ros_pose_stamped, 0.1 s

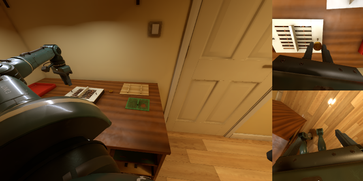R 384 -163 167, 0 0 -100, 0 -100 0, 110. L 146 773 106, 0 0 -100, -40 92 0, 27. Base. Head 45 34. Camera 92 63 413, 59 58 -56, 71 -71 0
right_pose: {position: {x: 0.3839, y: -0.1625, z: 0.1672}, orientation: {x: -1.000, y: 0.001, z: 0.000, w: 0.000}}
right_gripper: {position: 0.1100}
left_pose: {position: {x: 0.1464, y: 0.7728, z: 0.1064}, orientation: {x: 0.203, y: -0.979, z: -0.001, w: 0.001}}
left_gripper: {position: 0.0270}
base: {forward: 0.0000, left: 0.0000, turn_left: 0.000}
head: {pan: 0.784, tilt: 0.595}

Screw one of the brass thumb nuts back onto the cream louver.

left_pose: {position: {x: 0.1450, y: 0.7727, z: 0.0894}, orientation: {x: 0.211, y: -0.977, z: -0.001, w: 0.001}}
left_gripper: {position: 0.0211}
base: {forward: -0.0001, left: 0.0001, turn_left: 0.000}
